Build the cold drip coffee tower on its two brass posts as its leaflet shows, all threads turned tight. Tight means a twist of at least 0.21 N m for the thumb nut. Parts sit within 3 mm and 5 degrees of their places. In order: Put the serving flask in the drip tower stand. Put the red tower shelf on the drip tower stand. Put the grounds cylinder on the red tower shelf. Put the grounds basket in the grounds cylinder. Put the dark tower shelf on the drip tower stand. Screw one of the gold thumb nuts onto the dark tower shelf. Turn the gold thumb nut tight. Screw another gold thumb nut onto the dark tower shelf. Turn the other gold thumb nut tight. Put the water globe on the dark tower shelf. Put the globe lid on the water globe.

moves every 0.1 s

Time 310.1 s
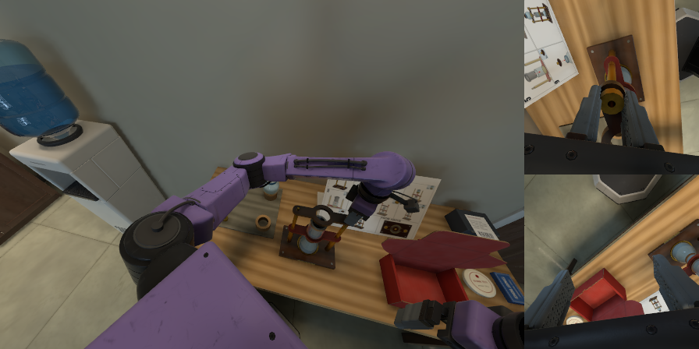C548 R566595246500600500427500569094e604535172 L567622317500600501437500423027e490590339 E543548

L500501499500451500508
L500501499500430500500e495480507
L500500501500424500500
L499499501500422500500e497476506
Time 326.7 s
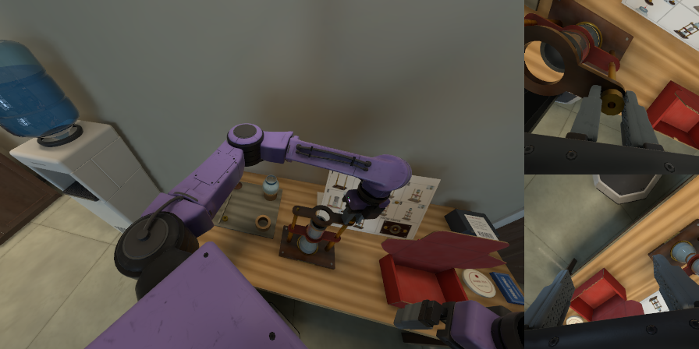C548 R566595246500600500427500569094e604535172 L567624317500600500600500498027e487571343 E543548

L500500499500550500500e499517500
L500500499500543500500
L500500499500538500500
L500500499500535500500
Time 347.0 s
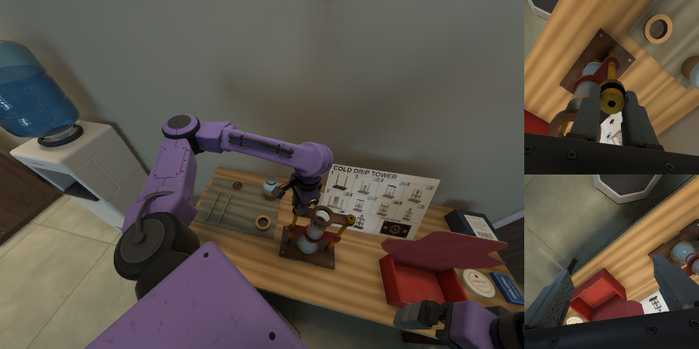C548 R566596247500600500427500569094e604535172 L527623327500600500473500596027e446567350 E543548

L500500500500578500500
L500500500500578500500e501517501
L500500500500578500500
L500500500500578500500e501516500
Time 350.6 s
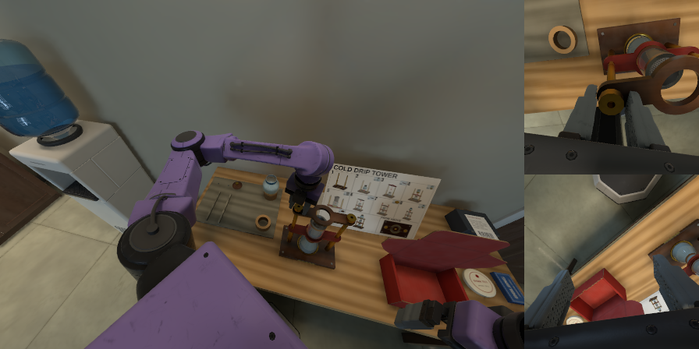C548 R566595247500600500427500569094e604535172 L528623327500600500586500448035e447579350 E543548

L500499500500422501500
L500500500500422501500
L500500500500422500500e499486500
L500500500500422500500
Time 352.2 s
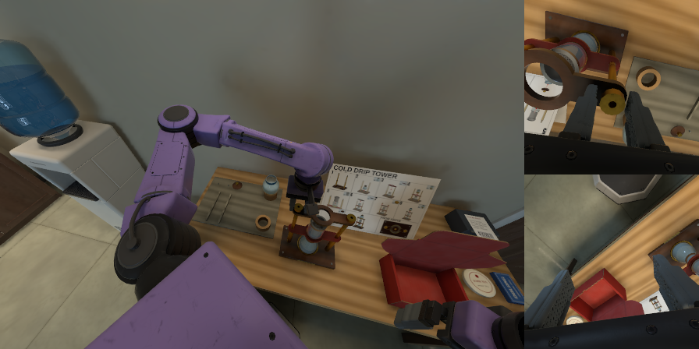C548 R566595247500600500427500569094e604535172 L528623327500600500401500516035e447560349 E543548

hold
hold
hold
hold
L500499500500524500487
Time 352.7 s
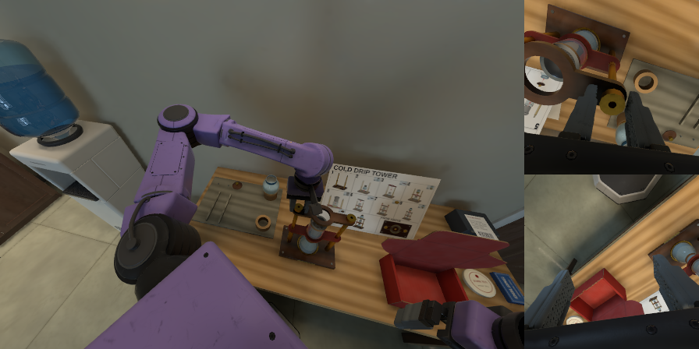C548 R566595247500600500427500569094e604535172 L528623327500600500401500512035e447560349 E543548

L500500500500549500500e498510502
L500500500500569500500
L500500500500576500500e500517502
L500500500500578500500
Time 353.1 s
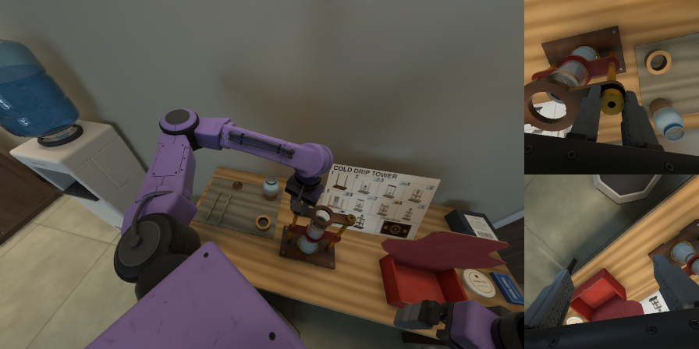C548 R566595247500600500427500569094e604535172 L528623327500600500426500568027e447564349 E543548

L500500500500578500500
L500500500500578500500e502515501
L500500500500578500500
L500500500500578500500e501517501
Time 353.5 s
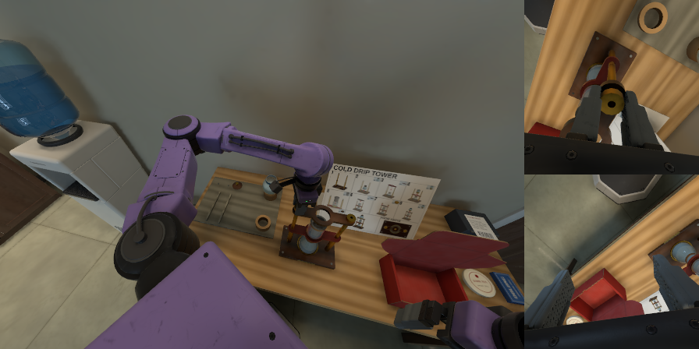C548 R566595247500600500427500569094e604535172 L528623327500600500506500600027e447568350 E543548

L500500500500578500500
Re500500500 L500500500500578500500e501516500
L500500500499579500500
L500500500500579500500e500517500
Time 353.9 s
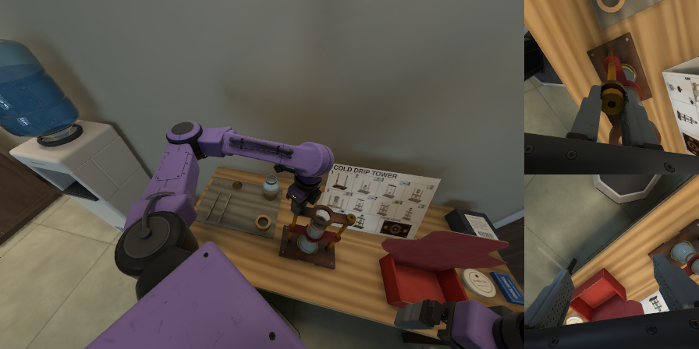C548 R566595247500600500427500569094e604535172 L528623327500600500581500558027e447573350 E543548

L500500500500578500500
L500500500500578500500
L500500500500578500500e502516499
L500500500500578500500
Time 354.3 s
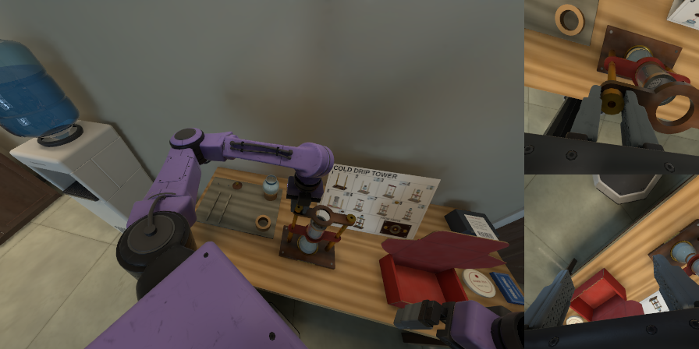C548 R566595247500600500427500569094e604535172 L527623327500600500599500485027e447578350 E543548

L500500500500578500500e503519498
L501500500500578500500
L501500500499578500500e504521497
L501500500499578500500
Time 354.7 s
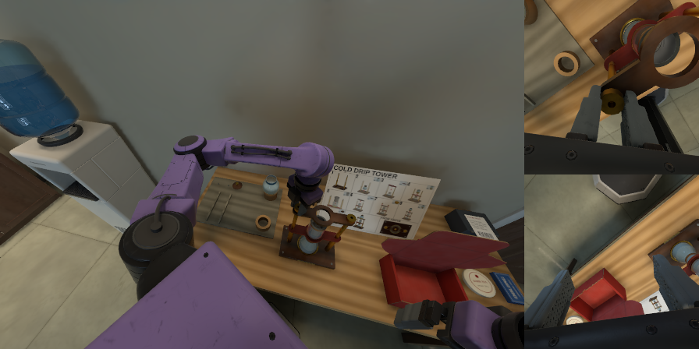C548 R566595247500600500427500569094e604535172 L527623327500600501551501414027e448583349 E543548

L501500500499578500500
L501500500500578499500e503520496
L501500500500578499500
L501500500499578499500e504524494
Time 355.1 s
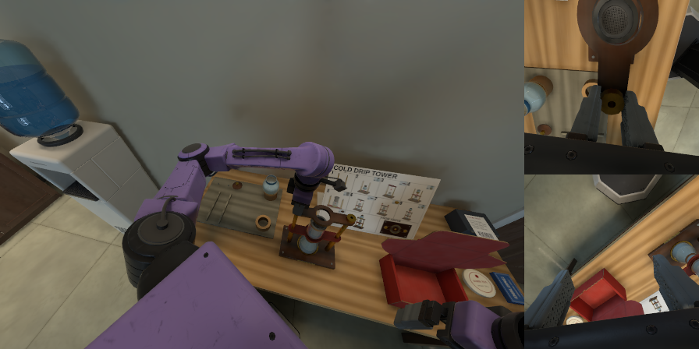C548 R566595247500600500427500569094e604535172 L527623327500600501455500411027e449590348 E543548

L501500500499574500500
L501500500500554500500
hold
hold
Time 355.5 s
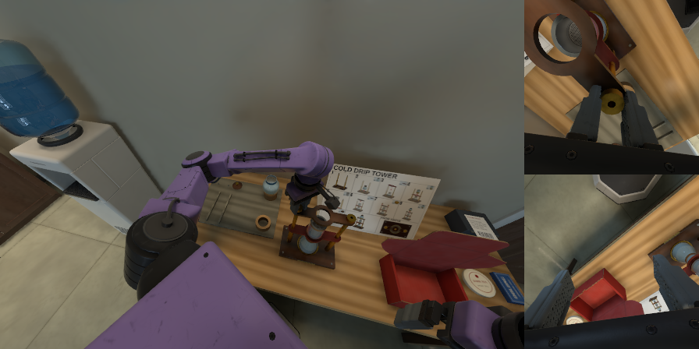C548 R566595247500600500427500569094e604535172 L528623327500600500409500458027e450595347 E543548

hold
hold
hold
L501500499500476500510e498495502
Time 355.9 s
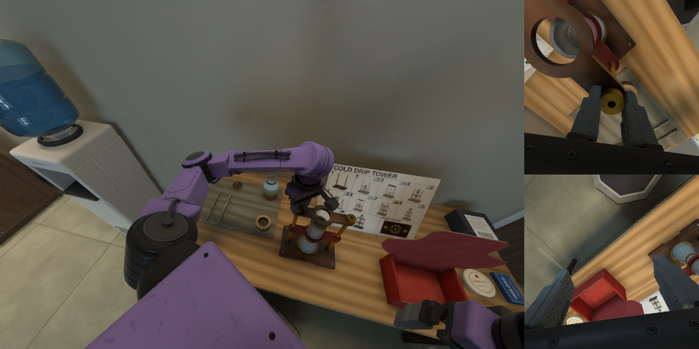C548 R566595247500600500427500569094e604535172 L528623327500600500409500460032e451595346 E543548

L501500499500451500508
L500500500500430500500e495482505
L499500500500424500500
L499500500500422499500e494480504
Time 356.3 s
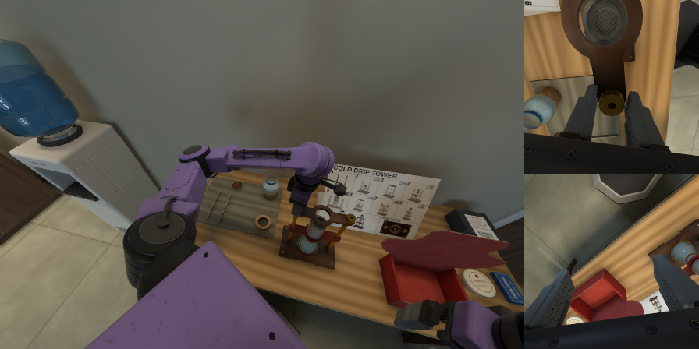C548 R566595247500600500427500569094e604535172 L528623327500600500460500409035e449590348 E543548

L500499500500422500500
L500499500500422500500e497482503
L500499500500422500500
L500500500500422500500e497484502
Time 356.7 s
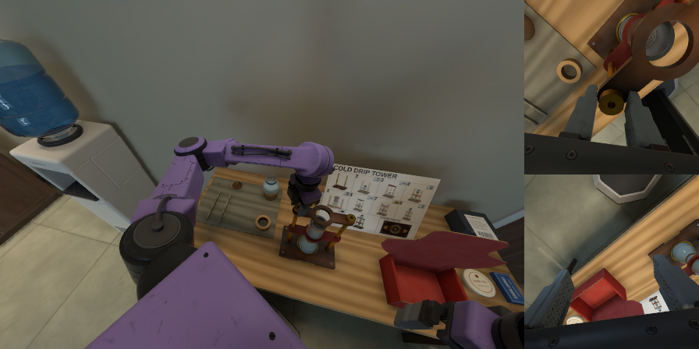C548 R566595247500600500427500569094e604535172 L528623327500600500545500411035e448584349 E543548

L500500500500422500500
L500500500500422500500e500484501
L500499500500422500500
L500499500500422501500e500486501
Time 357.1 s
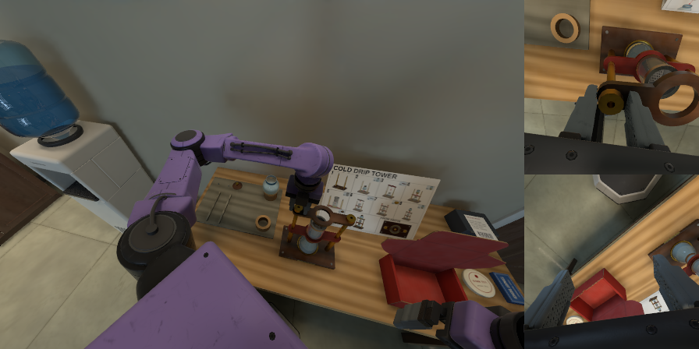C548 R566595247500600500427500569094e604535172 L528624327500600500595500468035e447578350 E543548

L500500500500422501500
L500500500500422501500
L500500500500422500500e499485500
L500499500500422500500
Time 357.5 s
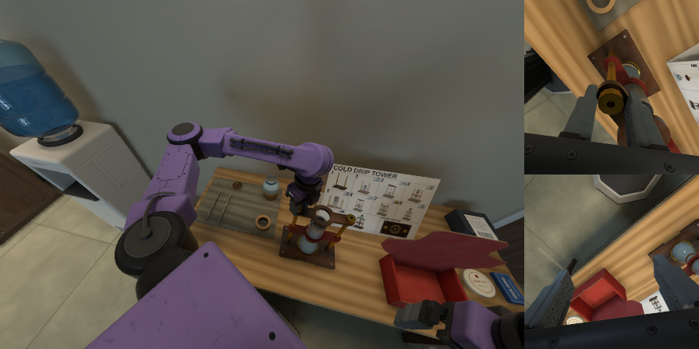C548 R566595247500600500427500569094e604535172 L528623327500600500578500562035e447573350 E543548

L500499500500422500500e498489500
L500499500500422500500
L500500500500422500500
L500500500500422501500e501485499
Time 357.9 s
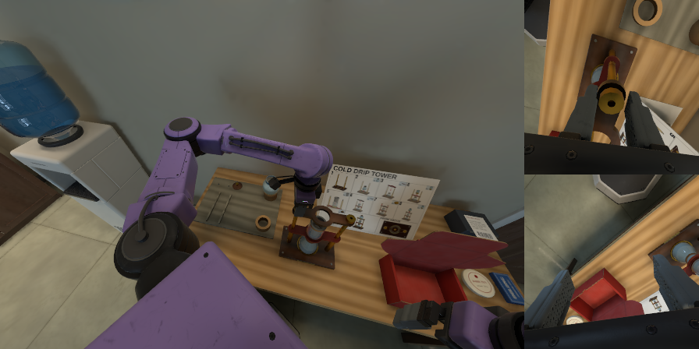C548 R566596247500600500427500569094e604535172 L528624327500600500501500600035e447569350 E543548

L500500500500422501500
L500499499500422500500e499489499
L500499499500422500500
L500499500500422500500e498488499
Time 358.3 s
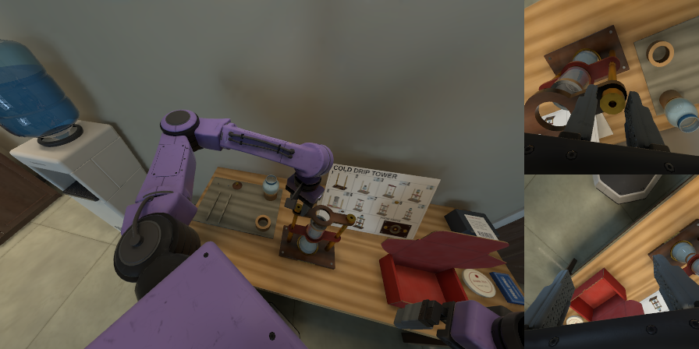C548 R566595247500600500427500569094e604535172 L528623327500600500423500564035e447564349 E543548

L500500500500426500500
L500500500500447500500
L500500500500471500500
hold
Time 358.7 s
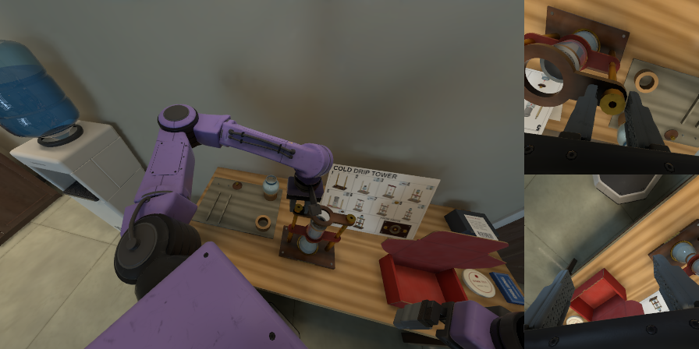C548 R566595247500600500427500569094e604535172 L528623327500600500401500512035e447560349 E543548

hold
hold
hold
L500500500500524500487e499507501
L500500500500549500500
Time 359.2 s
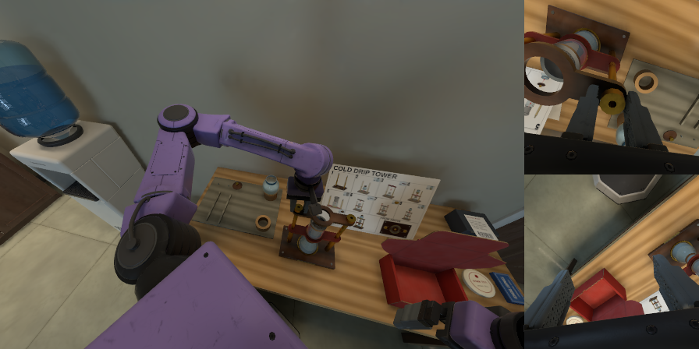C548 R566595247500600500427500569094e604535172 L528623327500600500401500516027e447560349 E543548

L500500500500570500500e499515502
L500500500500576500500
L500500500500578500500e499516502
L500500500500578500500
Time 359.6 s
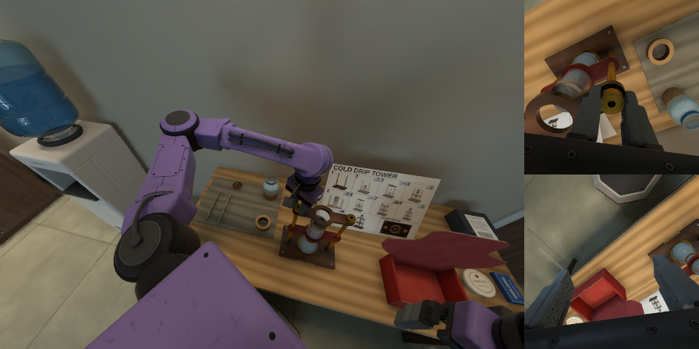C548 R566595247500600500427500569094e604535172 L527623327500600500443500582027e446564349 E543548

L500500500500578500500e501515501
L500500500499578500500
L500500500499578500500e501515501
L500500500499578500500
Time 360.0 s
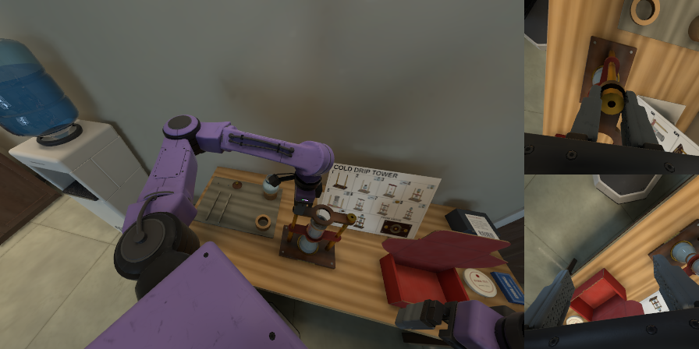C548 R566594247500600500427500569094e604534172 L527622327500600500528500596027e447568350 E543548

L500500500499578499500e501516501
L500500500500578499500
L500500500500578500500e500518500
L500500500500578500500
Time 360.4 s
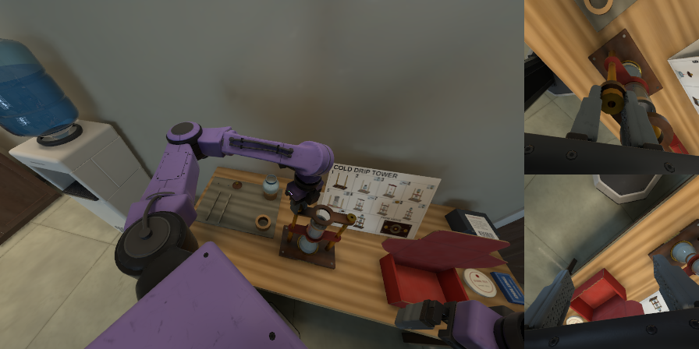C548 R566594247500600500427500569094e604535172 L527623327500600500592500539027e447573350 E543548

L500500500500578500500e503518499
L500500500500578500500
L500500500500578500500
L500500500500578500500e503518498
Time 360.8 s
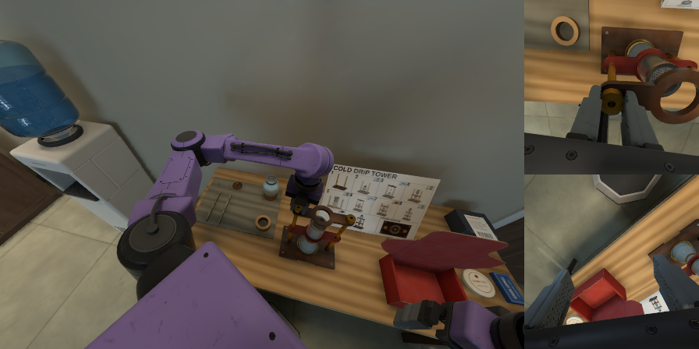C548 R566596247500600500427500569094e604535172 L527624327500600500589501454027e448579350 E543548

L500500500499578500500
L500500500499578500500
L500500500499578500500e503520497
L501500500500578499500
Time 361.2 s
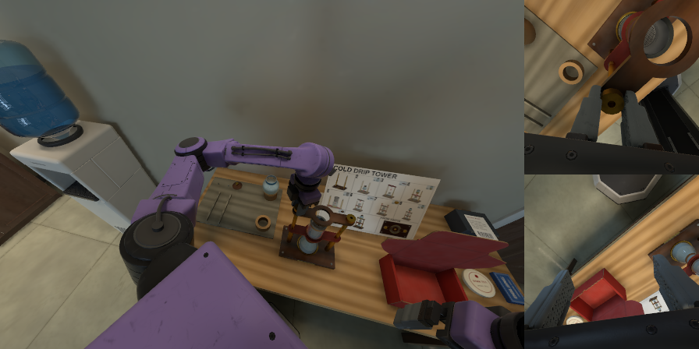C548 R566595247500600500427500569094e604535172 L527624327499600501520501402027e448585349 E543548

L501500500499579499500
L501500500499578499500e503521495
L501500500499578500500
L500500500500574500500e505523494
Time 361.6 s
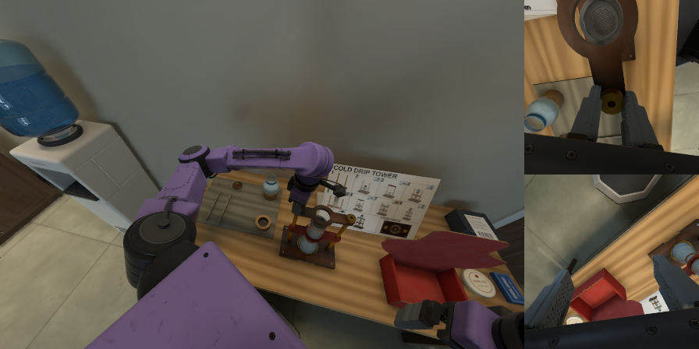C548 R566595247500600500427500569094e604535172 L528623327500600500446500416027e450591348 E543548

L500500500500554500500
hold
hold
hold
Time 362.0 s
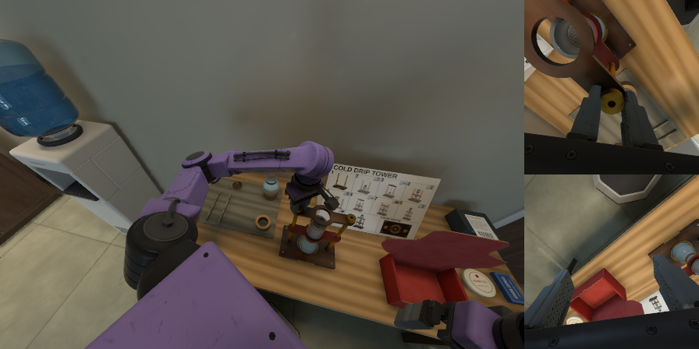C548 R566595247500600500427500569094e604535172 L527623327500600500409500460027e450595347 E543548

hold
hold
L501500500500478500510
L500500500500455500508
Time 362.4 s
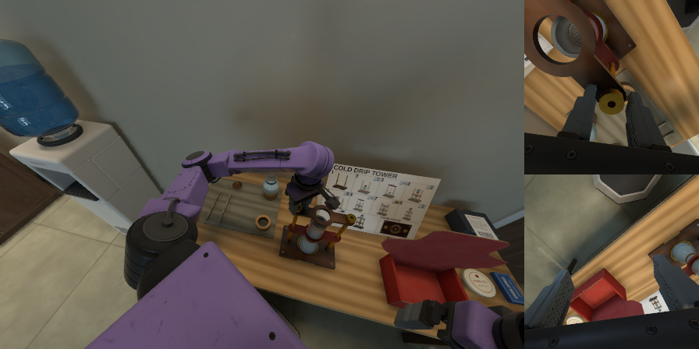C548 R566595247500600500427500569094e604535172 L528623327500600500413500451035e450595347 E543548

L500500500500436500500e495482505
L500500500500430500500
L500500500500429499500
L500500500500428500500e497483503
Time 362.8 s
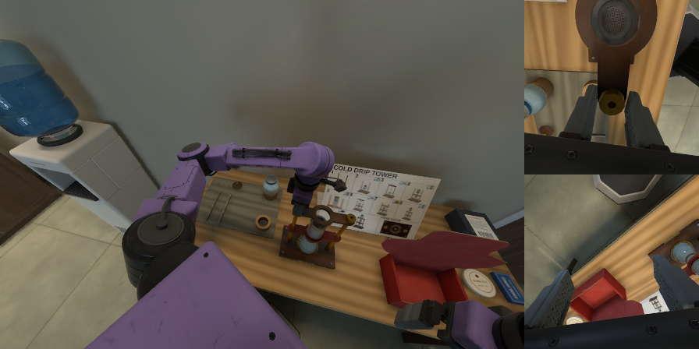C548 R566595247500600500427500569094e604535172 L528623327500600500473500404035e449588348 E543548

L500499500500428500500
L500499500500428500500
L500499500501429500500e496484503
L500500500500429500500
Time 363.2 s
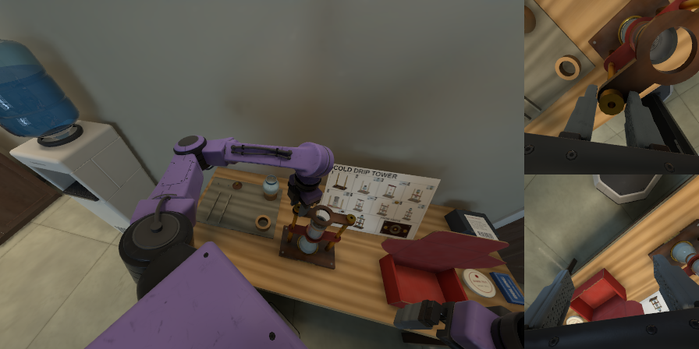C548 R566595246500600500427500569094e604535172 L528623327500600500552500414035e448583349 E543548

L500500499500429500500
L500500500500428500500e499487501
L500500500500428500500
L500500500500428500500
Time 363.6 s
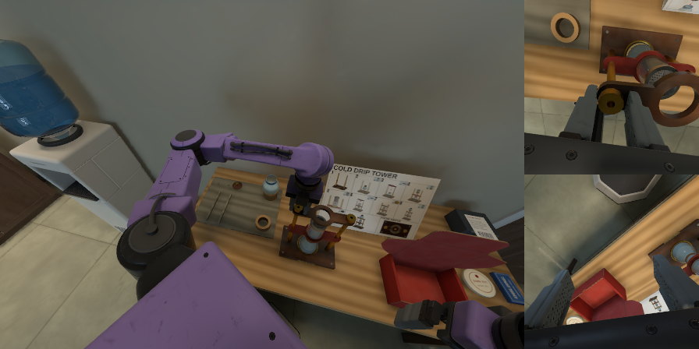C548 R566595247500600500427500569094e604535172 L528624327500600500595500469035e447578350 E543548

L500500500500428500500e498485501
L500499500500429501500
L500499500500429501500e499487501
L500499500500432500500
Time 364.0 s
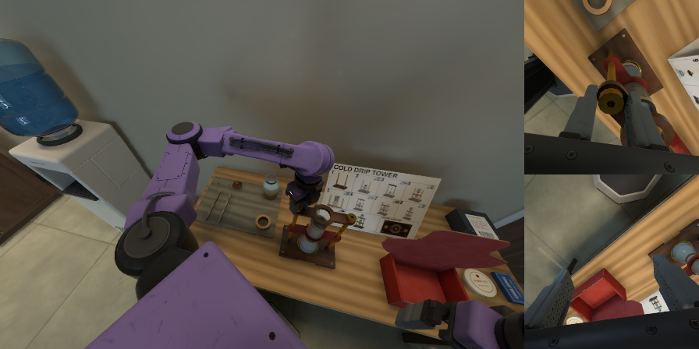C548 R566594247500600500427500569094e604535172 L528623327500600500588500548035e447572350 E543548

L500500500500451500500
L500500500500473500500
hold
hold
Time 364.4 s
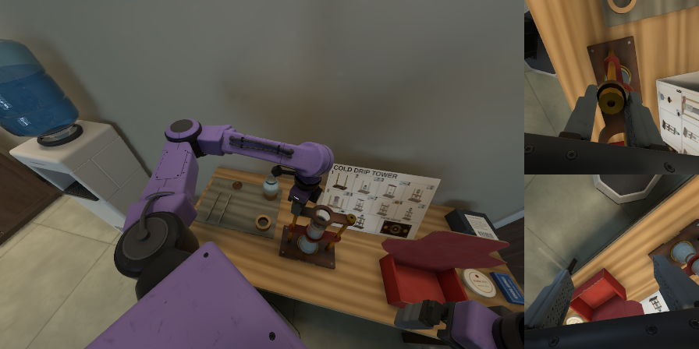C548 R566595247500600500427500569094e604535172 L528623327500600500559500580035e447570350 E543548

hold
hold
L499500500500522500485e499507501
L499500500500543500500
L500501500500561500500e501514500
